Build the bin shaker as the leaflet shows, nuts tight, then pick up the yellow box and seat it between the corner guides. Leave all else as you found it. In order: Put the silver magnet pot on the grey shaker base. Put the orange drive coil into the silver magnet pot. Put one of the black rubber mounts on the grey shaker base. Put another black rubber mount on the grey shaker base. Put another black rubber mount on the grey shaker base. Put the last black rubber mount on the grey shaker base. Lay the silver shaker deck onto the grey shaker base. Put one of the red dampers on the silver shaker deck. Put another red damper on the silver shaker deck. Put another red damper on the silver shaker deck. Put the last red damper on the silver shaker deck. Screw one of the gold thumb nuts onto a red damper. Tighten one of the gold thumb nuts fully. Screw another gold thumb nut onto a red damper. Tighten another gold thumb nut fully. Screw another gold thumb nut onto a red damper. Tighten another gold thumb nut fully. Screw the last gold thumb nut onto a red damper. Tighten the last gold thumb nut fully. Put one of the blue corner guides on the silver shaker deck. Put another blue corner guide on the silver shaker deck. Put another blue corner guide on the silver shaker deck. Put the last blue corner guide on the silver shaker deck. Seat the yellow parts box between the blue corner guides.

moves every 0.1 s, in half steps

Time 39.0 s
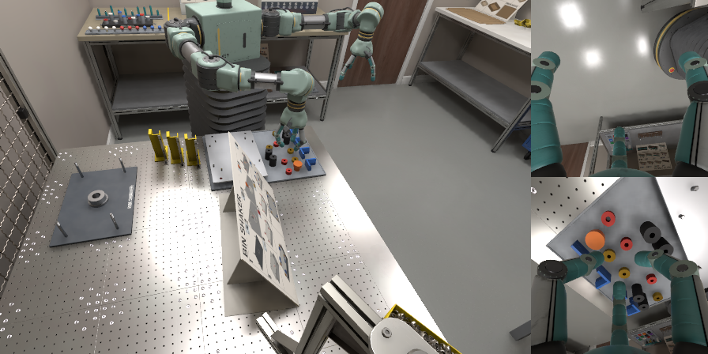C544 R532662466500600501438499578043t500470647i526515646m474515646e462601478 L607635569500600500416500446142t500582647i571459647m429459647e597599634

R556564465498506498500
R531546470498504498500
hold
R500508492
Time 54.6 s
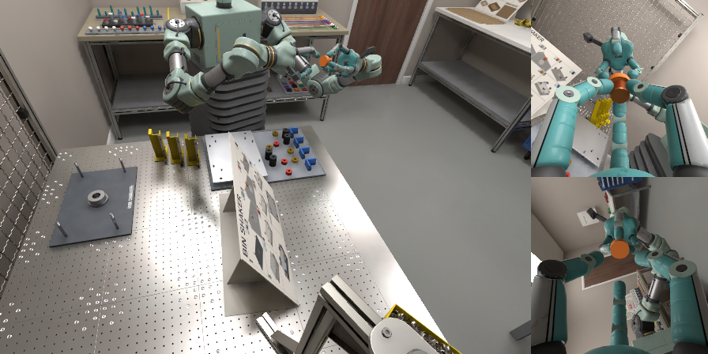C544 R537589481582522552450572549044t500470647i526515647m474515647e435617468 L556594494419475447501409542018t500517646i515492645m486492645e569650568

hold
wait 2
R501498504 L496498501
hold
hold
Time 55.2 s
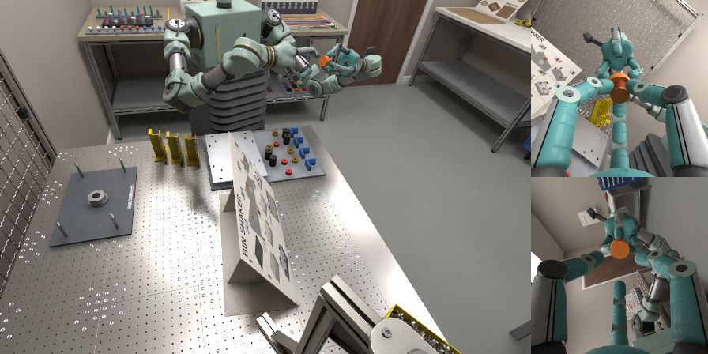C544 R538589481582521552450572549044t500470647i526515647m474515647e435617468 L556594494419475447501409542018t500517646i515492645m486492645e569650568

hold
hold
R508500511498498498500
R520504521
R530508527498498498500
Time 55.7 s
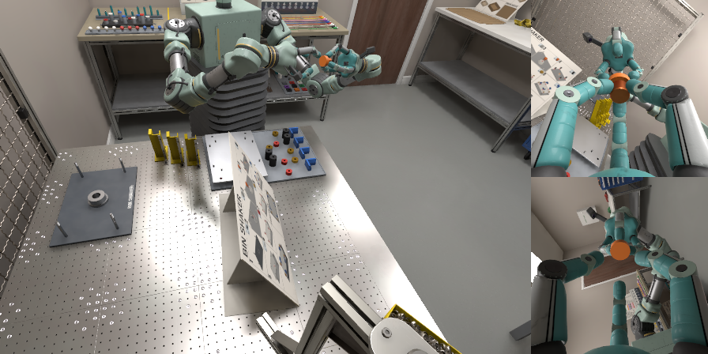C544 R539589482582521553450572548044t500470647i526515647m474515647e436618469 L556594494419475447501409542018t500517646i515492645m486492645e569650568

R532508528
R532508526
R532508526
R529506523e531510512
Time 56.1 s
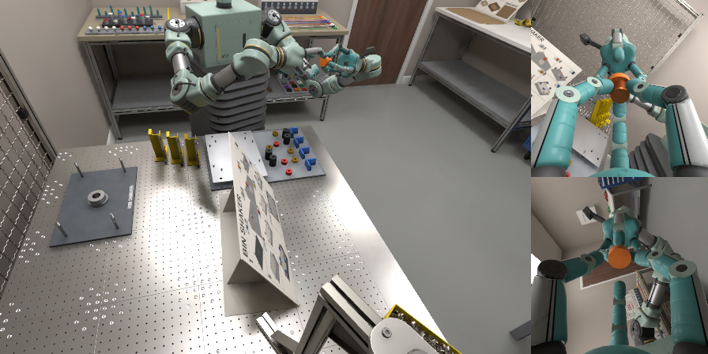C544 R545591486582522553450573547044t500470647i526515647m474515647e441618470 L556594494419475447501409542018t500517646i515492645m486492645e569650568

R524504520
R517502515
R512500512
hold
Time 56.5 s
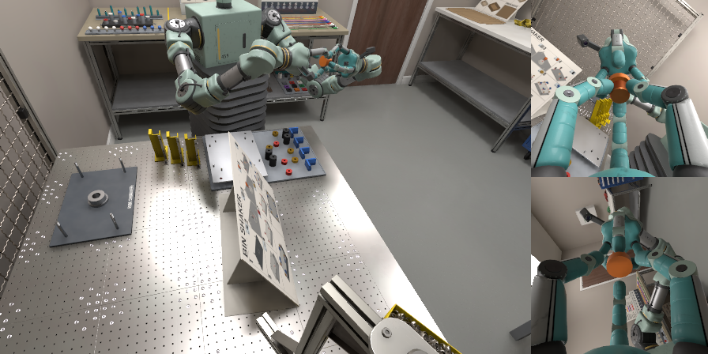C544 R549592489582521553450573547044t500470647i526515647m474515647e444619471 L556594494419475447501409542018t500517646i515492645m486492645e569650568

hold
R498498502
Rt500505500i495497500m504498500
Rt500512500i490494500m510495500
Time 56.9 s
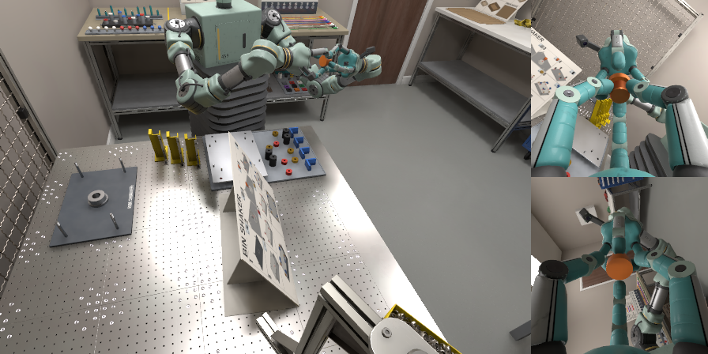C544 R550592489582521553450573548039t500473647i524514647m476514647e445620472 L556594494419475447501409542018t500517646i515492645m486492645e569650568

Rt500504499i494497498m505497499
Rt500502500i497498499m502499500
Rt500505498i494497498m505497498
Rt500511496i488493495m511493495
Rt500515494i483490491m517490491
Ri483490491m517490491
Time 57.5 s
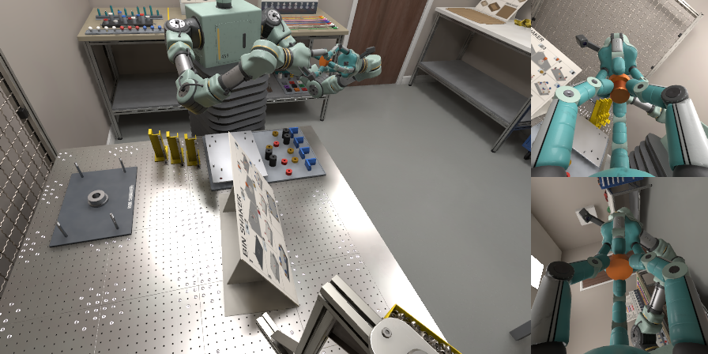C544 R550592489582521553450573548028t500478646i519511646m481511646e445620472 L556594494419475448501409542018t500517646i515492645m486492645e569650568

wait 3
Lm516509491
R494496501
hold
hold
Lt500492497i490506495m508505496
Lt500499500i499500500m501500500
Lt500501500i501499500m499499500
Lt500503500i502499500m498499500
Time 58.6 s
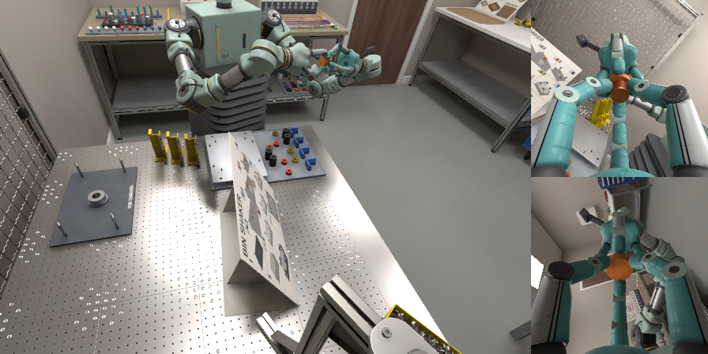C544 R549592489582521553450573548028t500478646i519511646m481511646e445620472 L556594494419475448501409542022t500519646i516490646m484490646e569650568

Lt500504499i503499499m497499499
Lt500506500i505497500m495497500
Li505497500
Li504498501m496498501
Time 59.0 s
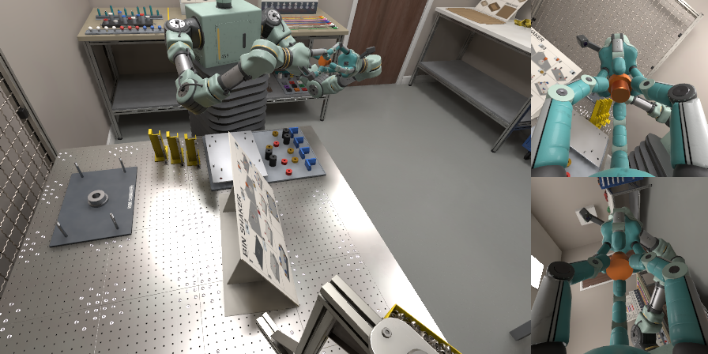C544 R549592489582521553450573548028t500478646i519511646m481511646e445620471 L556594494419475447501409542033t500525646i521488646m479488646e569650568

Lm498499501
Lt500501501i502499501
L501498504t500501500m499499500
L505500507
L517502515
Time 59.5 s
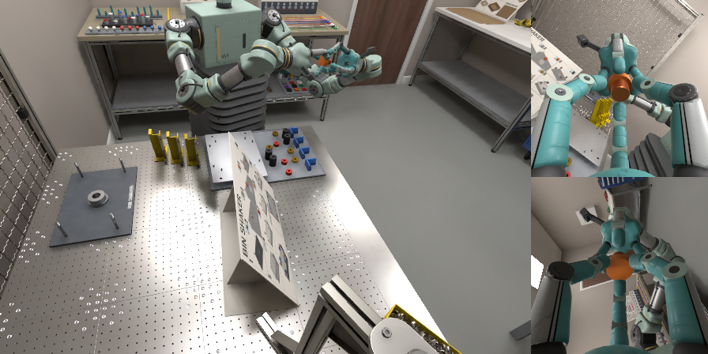C544 R549592489582521553450573548028t500478646i519511646m481511646e445620471 L557594494419475447501409542037t500526646i523487647m477487646e569650569

L529506523
L545512534
L559516544
L555516540
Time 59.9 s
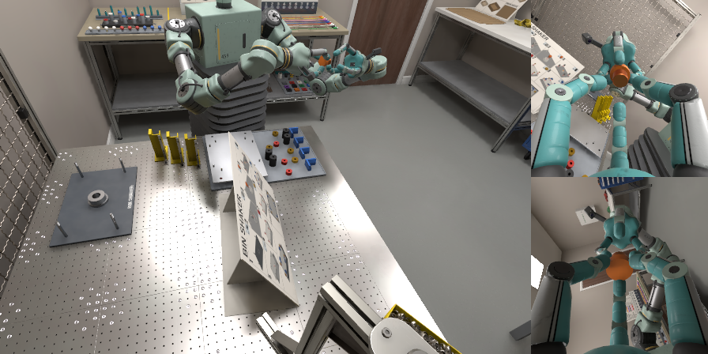C544 R549592489582521553450573548028t500478646i519511646m481511646e445620471 L565596499419475447501409542037t500527646i523487647m477487646e573650573

L536508528
hold
hold
hold
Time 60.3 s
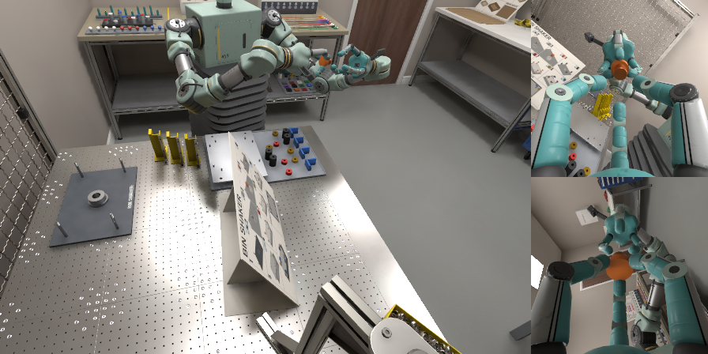C544 R549592489582522553450573548028t500478646i519511646m481511646e445620472 L569597501419475447501409542037t500527646i523487647m477487646e575649576

hold
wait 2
R494500499495500505500 L503498506505500493500e508486498
R491504498490500512500 L510502510509500486500
R487506494482500524500 L520504517515500475500
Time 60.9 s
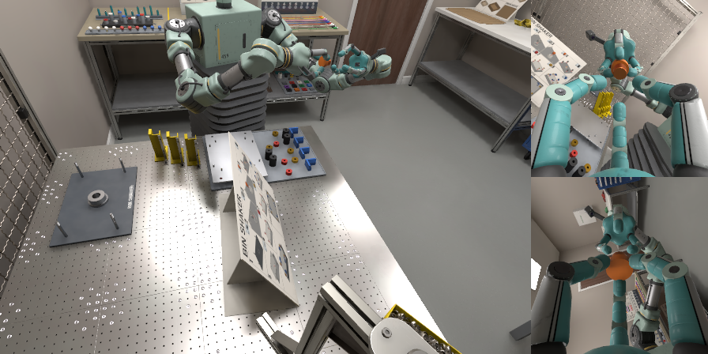C544 R549593489581525553448572546028t500478646i519511646m481511646e444618471 L569598502418479447498408540037t500527646i523487647m477487646e576647577

R487510494477500531500 L525506522522500467500
R485512495475500538500 L532506526525500462500
R485514495475500539500 L534506528527500460500
R482514493473500540500 L534508528527500458500
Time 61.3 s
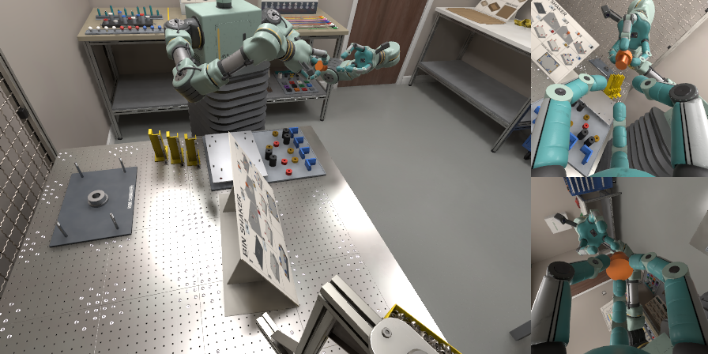C544 R547596488574546548435566537028t500478646i519511646m481511646e444606469 L574600505416502446480406528037t500527646i523487647m477487646e585636582

R482514491473500540500 L534508526527500458500
R482514491473500540500 L534508526528500458500
R484514491473500540500 L531508525528500458500
R484514493473500540500 L531508525528500458500
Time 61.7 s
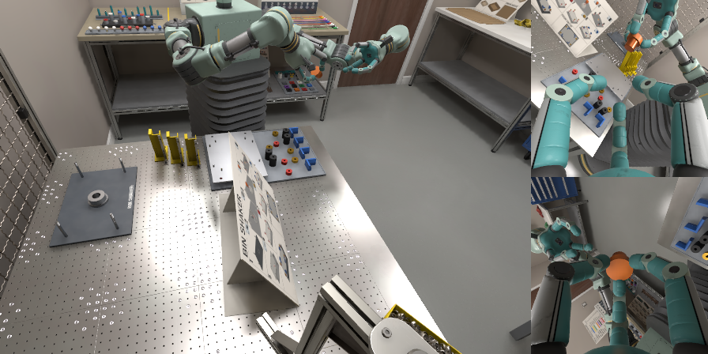C544 R544599486561569540421554528028t500478646i519511646m481511646e446592471 L581603509420530449457411514037t500527646i523487647m477487646e592622588

R484514493473500538500 L531508525527500458500
R484516493473500538500 L532508526527500458500
R485516495473500540500 L531508525527498458500
R484516493473502540500 L529508525527498460500
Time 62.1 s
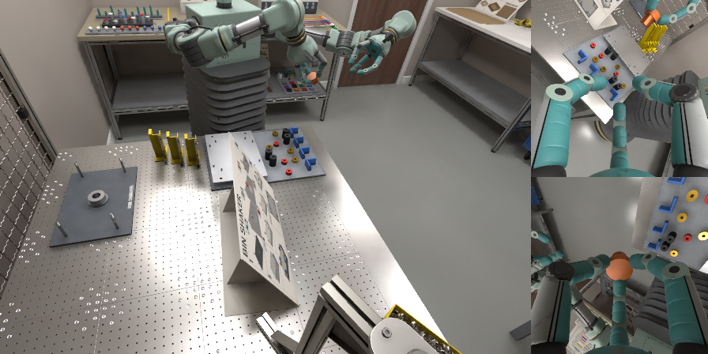C544 R542603484543586528410538521028t500478646i519511646m481511646e451580475 L587606513430556455437422502037t500527646i523487647m477487646e595609591

R485516495473502540500 L529508525527500460500
R484516493471500540500 L529508525529500460500
R484516493473500540500 L529510523528500458500
R484516493473500538500i484490493m517491492 L529510523528500458500
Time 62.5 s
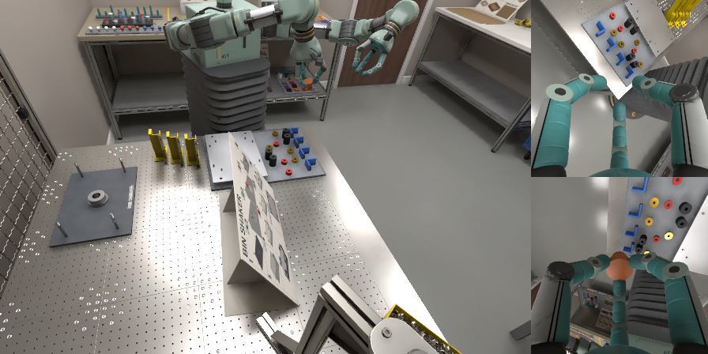C544 R539606483522597514403519517028t500478646i519511646m481511646e459570482 L593608517446576465421439490037t500527646i523487647m477487646e596598592

R485516495474500536500 L529510523527500458500
R487512496477500531500 L529510523527500458500
R489508498484500523500 L529510523527500458500
R491504498491500514500 L529510523527500458500
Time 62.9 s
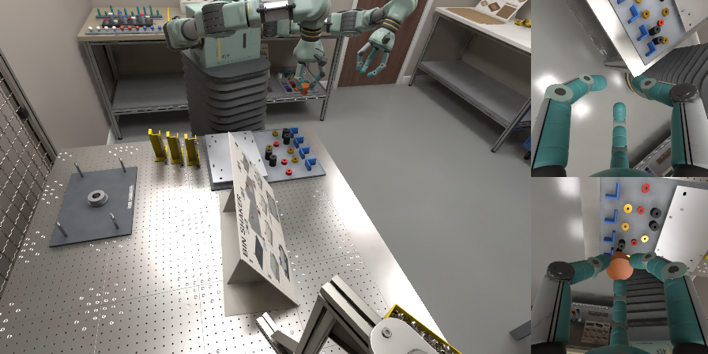C544 R537609481503600502401503516028t500478646i520511647m481512646e466565489 L599611521466591478409462483037t500527646i523487647m477487646e595589592

R494502499 L529510523527500458500e491450494
L527510521527500460500e489448494
L527510521527500460500e487452496
L522508518522500467500
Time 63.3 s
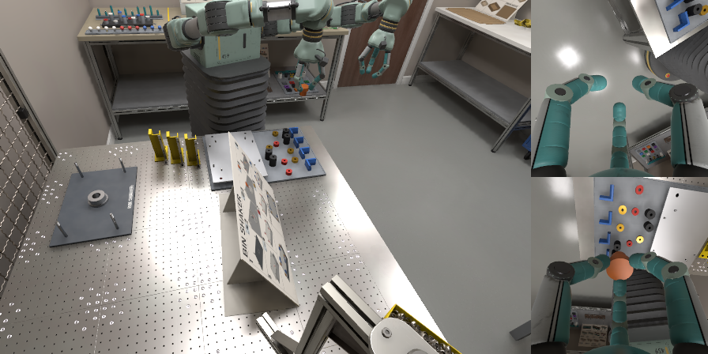C544 R537610481500600500401500516028t500478646i520511647m481512646e468564491 L605614525488599493403487479037t500527646i523487647m477487646e593581593

L517506515515500475500
Ri483491491m516490492 L508502509509500486500
hold
hold
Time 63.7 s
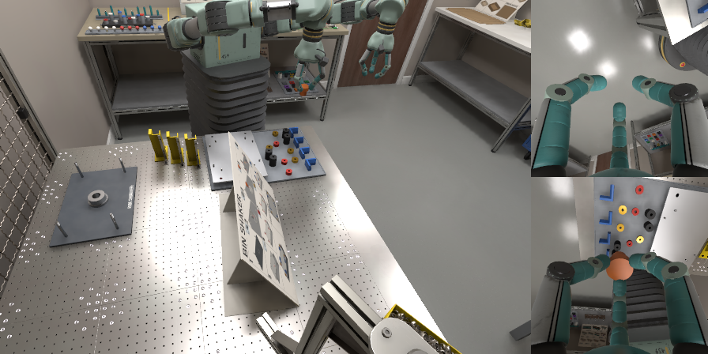C544 R537610481500600500401500516028t500478646i519511647m481511646e468564491 L609615527500600500402500479037t500527646i523487647m477487646e593578593

hold
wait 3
L494498499
hold
hold
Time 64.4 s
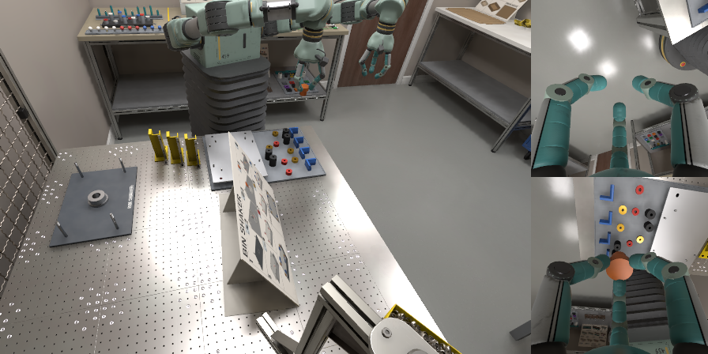C544 R537610481500600500401500516028t500478646i519511647m481511646e468564491 L608615527500600500402500479037t500527646i523487647m477487646e593578592

hold
hold
R474498491500502500500
R447500480
R414504464500504498500
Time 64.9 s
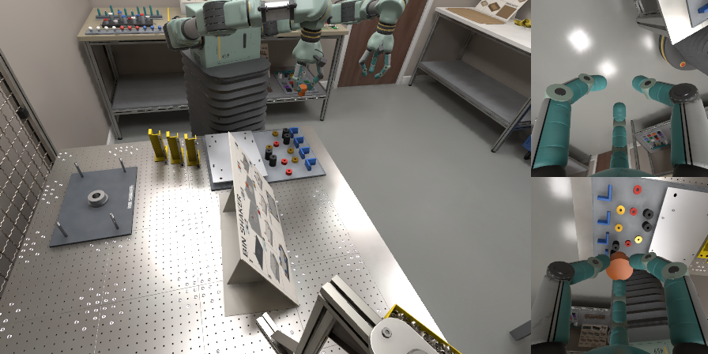C544 R534610480500600500401500516028t500478646i519511647m481511646e465564489 L608615527500600500402499479037t500527646i523487647m477487646e593578592

R389510452500506498500e399514430
R374516447500508500500e385520431
R369522446500508500500
R369530446500508502500
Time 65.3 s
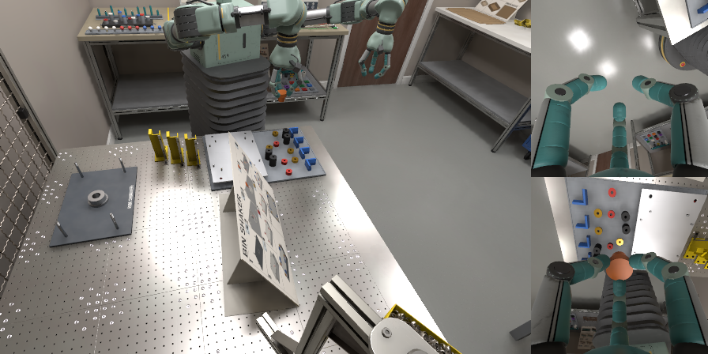C544 R515612471501600499402501520028t500478646i519511647m481511646e445566477 L608615527500600500402500479037t500527646i523487647m477487646e593578592

R371534445500508502500
R371538445500508502500
R371542445500506500500
R371544445502506500500
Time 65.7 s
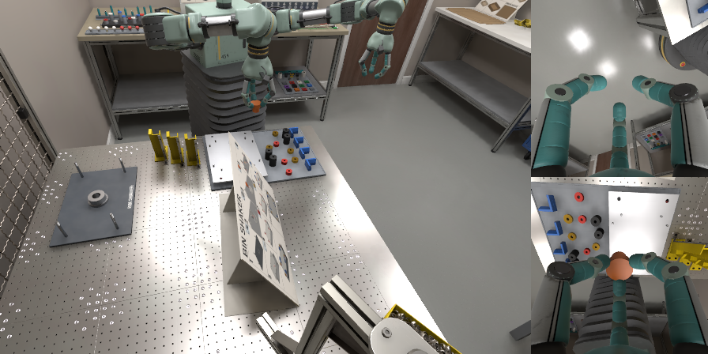C544 R494619463500600499403500524028t500478646i519511647m481511646e424571471 L608615527500600500402500479037t500527646i523487647m477487646e593578592

R374546447502506500500
R376548447500508500500
R376552449500508500500
R378552448500508500500
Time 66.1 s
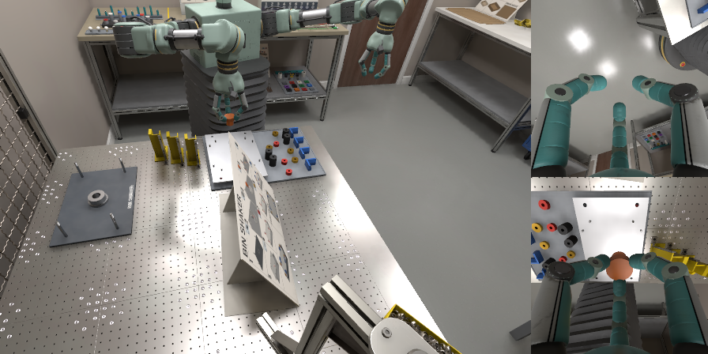C544 R473627454501600500404501528028t500478646i519511647m481511646e404577469 L608615527500600500402500479037t500527646i523487647m477487646e593578592

R378552448500506500500
R378554448500508502500
R378554448
R378554448500508502500
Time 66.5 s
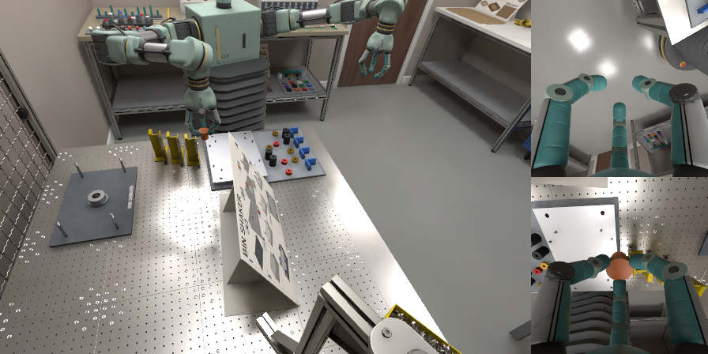C544 R456635446501600500405501532028t500478646i519511647m481511646e387583472 L608615527500600500402500479037t500527646i523487647m477487646e593578592

R378554448500508500500
R378554448500508500500
R378554448498506500500
R378552448498506500500
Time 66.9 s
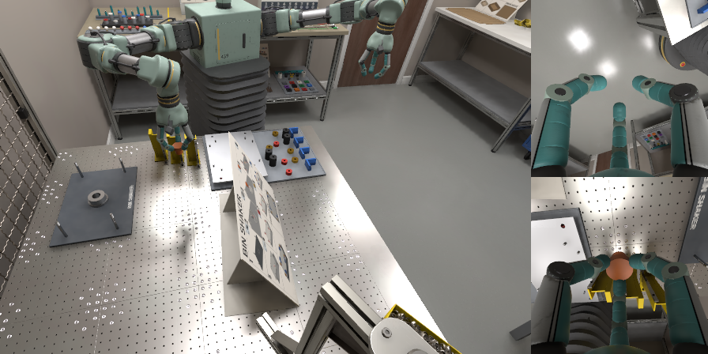C544 R433646436501600500407500536028t500478646i519511647m481511646e374589476 L608615527500600500402500479037t500527646i523487647m477487646e593578592

R378550448498508500500
R378548448500508500500
R378548448500508500500
R378546446500506500500
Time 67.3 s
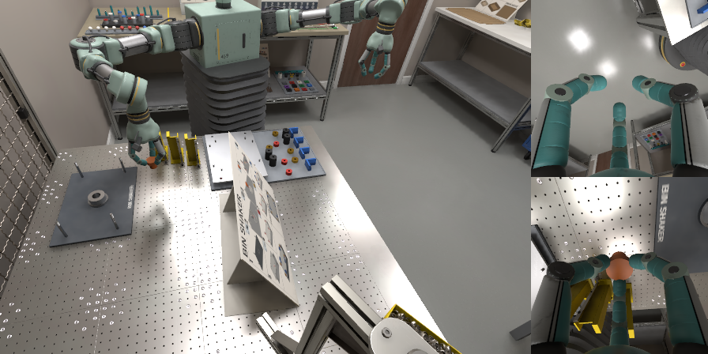C544 R412655428501600500408501540028t500478646i519511647m481511646e365594481 L608615527500600500402500479037t500527646i523487647m477487646e593578592

R376544447498506500500
R376538447498508500500
R374536447498508502500 L501498504
R376530447498508502500
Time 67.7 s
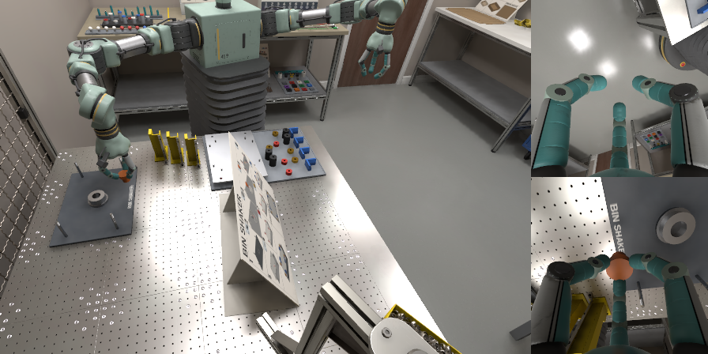C544 R391663419501600500410501544028t500478646i519511647m481511646e362598483 L608615527500600500402500479037t500527646i523487647m477487646e593578592

R380524450498506502500
R398516459498506500500
R423508470
R454502482
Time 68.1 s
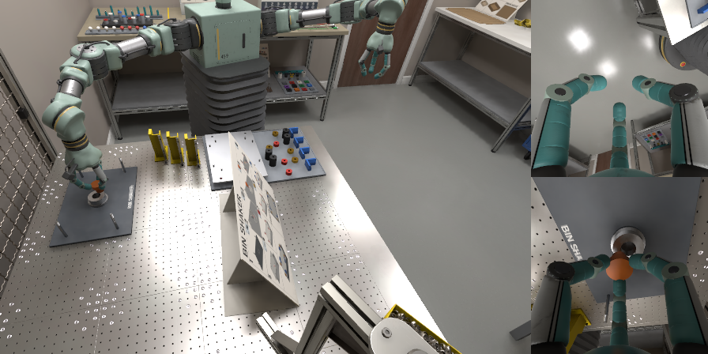C544 R375666412501600500411501547028t500478646i519511647m481511646e364600481 L608615527500600500402500479037t500527646i523487647m477487646e593578592

hold
hold
hold
hold
hold
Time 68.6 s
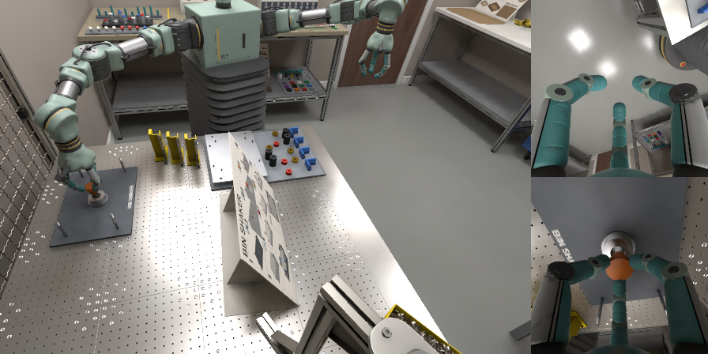C544 R371667410501600500412501547028t500478646i519511647m481511646e365600480 L608615527500600500402500479037t500527646i523487647m477487646e593578592

R501496504
R505496505
hold
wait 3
R501500504498500502500
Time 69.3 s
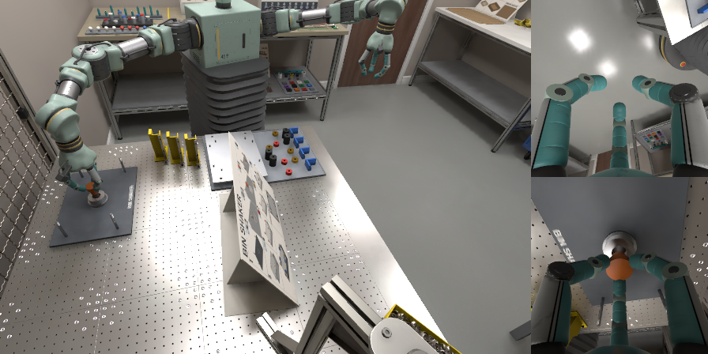C544 R371667410501600500412501547028t500478646i519511647m481511646e365600480 L608615527500600500402500479037t500527646i523487647m477487646e593578592

R502506502497500507500
R503512504
R503514504
R501512504
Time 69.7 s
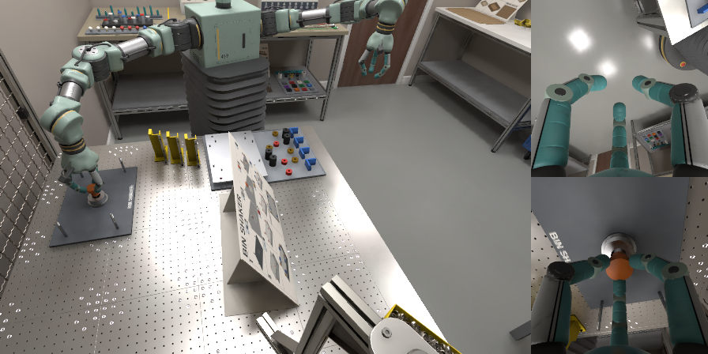C544 R371669410498600499412498547028t500478646i519511647m481511646e365601481 L608615527500600500402500479037t500527646i523487647m477487646e593578592

R500510502
R500514502
R501518504
R501520504
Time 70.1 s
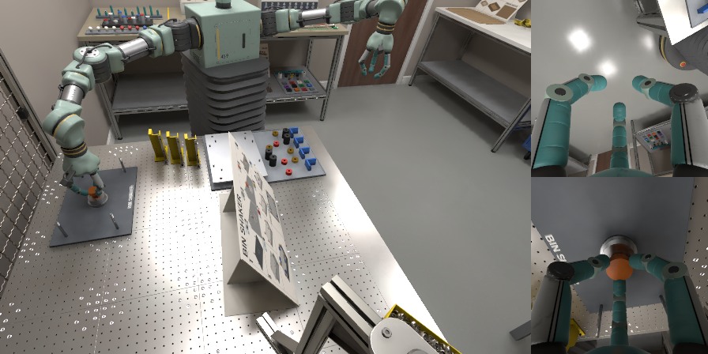C544 R371672410498600499412498547028t500478646i519511647m481511646e365602480 L608615527500600500402500479037t500527646i523487647m477487646e593578592

R501520504
hold
hold
R501498504
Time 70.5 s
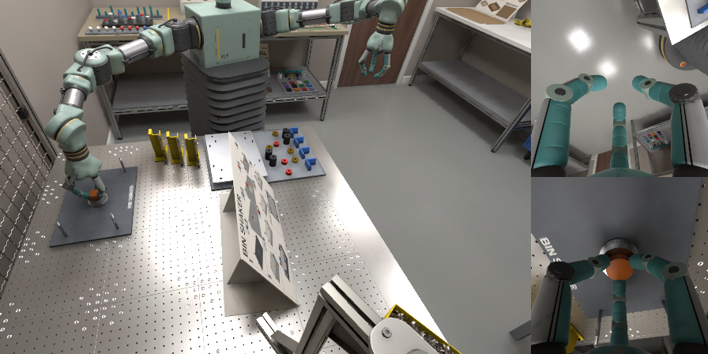C544 R371675410498600499412499547028t500478646i519511647m481511646e366603480 L608615527500600500402500479037t500527646i523487647m477487646e593578592

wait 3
Rt500510495i488492494m513493494
Rt500504499i496497499m504498499
Rt500499500i501500500m499500500
Rt500498500i501501500m498501500
Rt500497500i502502500m497501500
Rt500496500i503502500m497502500
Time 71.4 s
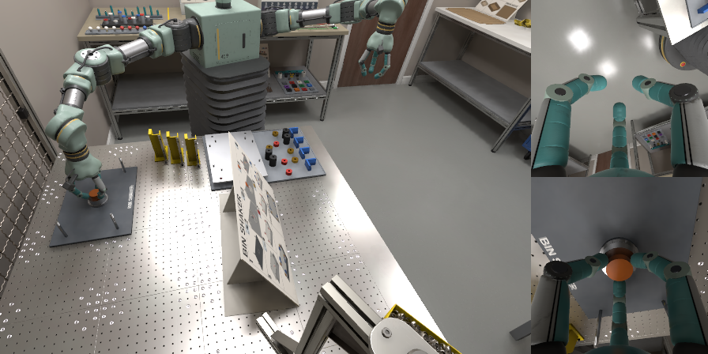C544 R371675410498600499412499547033t500476647i521512647m478512646e366603480 L608615527500600500402500479037t500527646i523487647m477487646e593578592

Rt500495500i504503500m496502500
Rt500497500m498502500
hold
hold
R501492504
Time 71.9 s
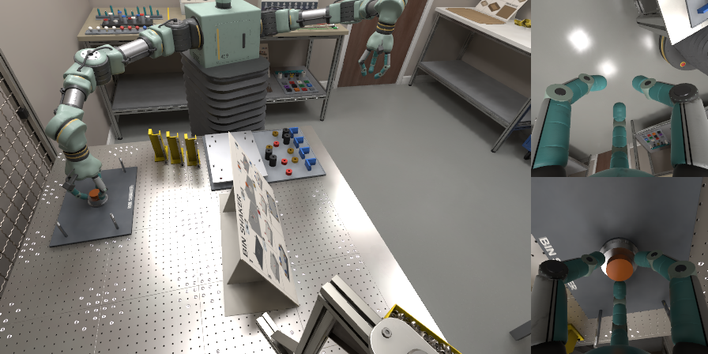C544 R371675410498600499412499547041t500471647i525515647m476515647e365603480 L608615527500600500402500479037t500527646i523487647m477487646e593578592

R503472506m499500500
R510448508
R529418521500502500500
R550402535t500501500i498499499m501499500
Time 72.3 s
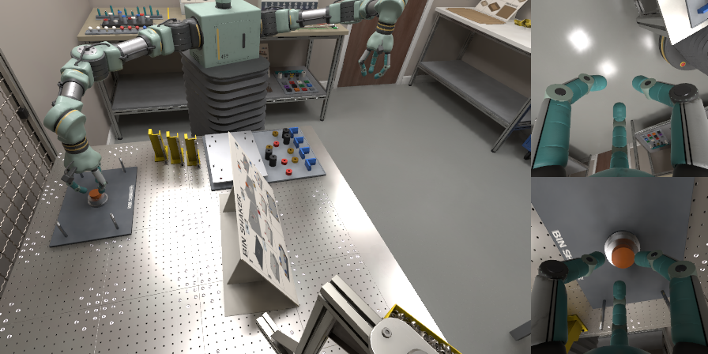C544 R374667411498600499412499547042t500471647i525515647m475515647e364600481 L608615527500600500402500479037t500527646i523487647m477487646e593578592

R571400549500504500500t500504499i494496498m505497499
R585408561t500502500i498499500m502499500
R599424568500504500500t500503499i496497499m504498499
R606436573t500499500i502501500m499501500
